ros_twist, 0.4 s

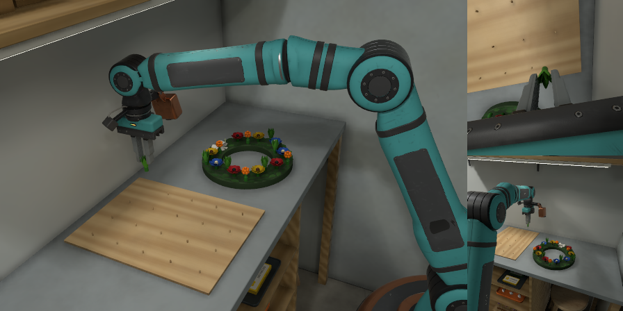R 814 293 130, 0 1 -100, 98 20 0, 20. Camera 36 915 692, 53 -68 -51, -80 -60 -4

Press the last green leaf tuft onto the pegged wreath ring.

twist: {linear: {x: 0.000, y: -0.233, z: 0.001}, angular: {x: 0.00, y: 0.02, z: -0.11}}
gripper: {position: 0.000}
